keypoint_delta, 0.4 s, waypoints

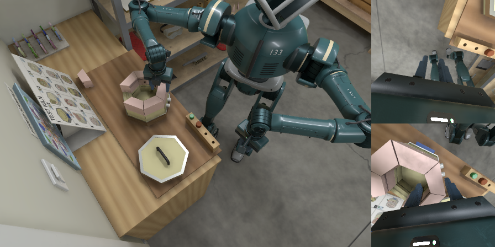R -97 878 626, 0 100 1, 98 0 -19, 56. L 246 880 356, 0 100 -1, -65 0 76, 27. Base. Camera 1872, 1 89 46, 100 -2 0

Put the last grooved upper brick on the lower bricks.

R425485533507499521481500460 L500500500 B500500500
